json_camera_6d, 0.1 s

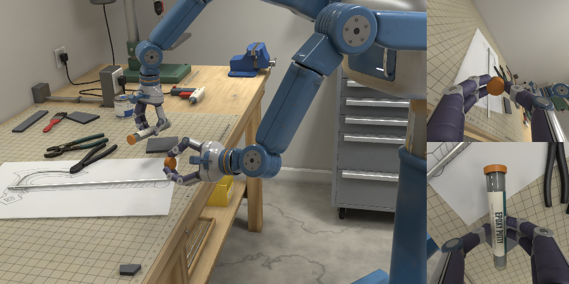R -192 -39 1540, -3 92 40, -82 -25 51, 21, tips 0 -18 145, 12 20 146, -12 20 146. L -96 47 1183, -83 2 56, 5 -99 12, 20, tips 0 17 145, 12 -19 146, -12 -21 147. Camera 680, -6 -91 -41
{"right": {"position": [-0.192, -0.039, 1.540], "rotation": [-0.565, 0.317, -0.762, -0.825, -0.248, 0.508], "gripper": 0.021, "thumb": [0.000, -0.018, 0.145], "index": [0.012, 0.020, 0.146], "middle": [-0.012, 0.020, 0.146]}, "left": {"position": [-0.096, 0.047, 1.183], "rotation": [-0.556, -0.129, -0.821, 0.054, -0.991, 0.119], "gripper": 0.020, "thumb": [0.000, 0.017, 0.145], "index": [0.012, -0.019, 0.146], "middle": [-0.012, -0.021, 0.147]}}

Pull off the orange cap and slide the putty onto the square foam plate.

{"right": {"position": [-0.186, -0.030, 1.563], "rotation": [-0.454, 0.337, -0.825, -0.890, -0.221, 0.400], "gripper": 0.007, "thumb": [0.000, 0.007, 0.132], "index": [0.012, 0.000, 0.138], "middle": [-0.012, 0.000, 0.138]}, "left": {"position": [-0.096, 0.047, 1.183], "rotation": [-0.555, -0.129, -0.822, 0.053, -0.991, 0.120], "gripper": 0.006, "thumb": [0.000, -0.012, 0.129], "index": [0.012, 0.004, 0.136], "middle": [-0.012, 0.004, 0.136]}}
